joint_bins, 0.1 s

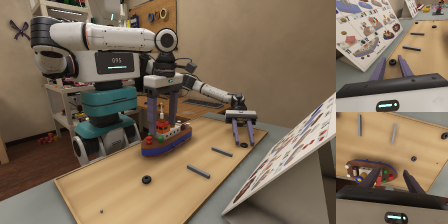R joints 104 15 -103 68 -69 90 48, 528 -86 961, -10 0 -100, 4 -100 -1, 84. L joints 63 28 -63 28 -44 60 -93, 707 192 850, 44 -80 -42, -88 -48 0, 44. Torso joints 338. Base. Camera 890 -449 1161, -65 70 -29, 74 67 -3

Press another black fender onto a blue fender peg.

128 128 128 128 128 128 128 168 129 127 127 127 127 128 129 8 128 128 128 128
